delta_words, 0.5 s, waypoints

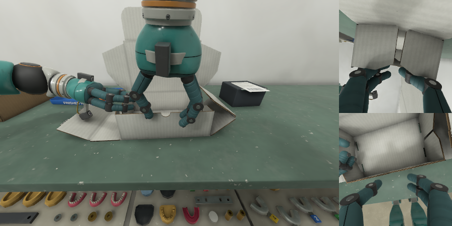R -5 118 198, -3 98 21, 99 5 -13, 54, tips 0 -38 146, 12 33 147, -12 33 147. L -105 128 291, 96 26 5, -8 12 99, 16, tips 0 15 142, 12 -20 145, -12 -17 144. Base. Head 0 30. Camera 1063, 0 50 87, 100 0 0

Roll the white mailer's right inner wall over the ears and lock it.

R right 91 up 50 away 29 ccw 14 tipleft 20 open 7t500498500i500505500m500505500 L down 8 tipaway 0 open 12t500508503i500497501m500494502 B500500500 E502500
